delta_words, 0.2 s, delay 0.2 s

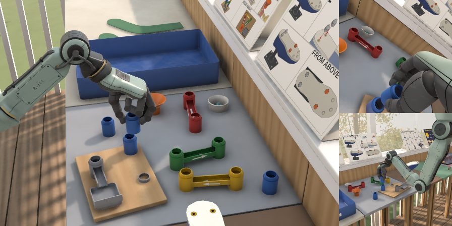R -123 722 1082, 0 100 0, 100 0 10, 29, tips 20 32 148, 31 78 149, 8 82 150, -14 51 68. Base. Camera 857, -2 55 84, 100 3 0

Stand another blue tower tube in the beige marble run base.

R right 24 down 18 near 92 tipnear 1 cw 2 close 15t502528491i498489496m500485494r500499500
